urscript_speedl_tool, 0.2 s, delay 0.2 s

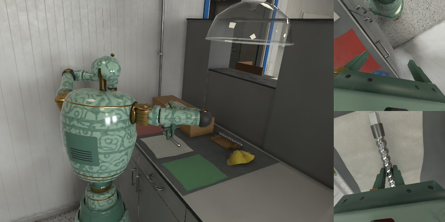R 54 693 1384, 0 100 -1, 88 0 48, 22. L -358 574 1570, 0 100 0, -96 0 28, 110. Base. Camera 1644, 2 34 94, 100 -5 0

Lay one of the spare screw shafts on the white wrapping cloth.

speedl(in_tool([0.002, -0.006, 0.015, 0.00, 0.00, 0.05]), a=5) # right
rq_move(255) # right
speedl(in_tool([0.001, -0.002, -0.001, 0.00, 0.00, 0.00]), a=5) # left
rq_move(0) # left
set_base([0.000, 0.000, 0.00])
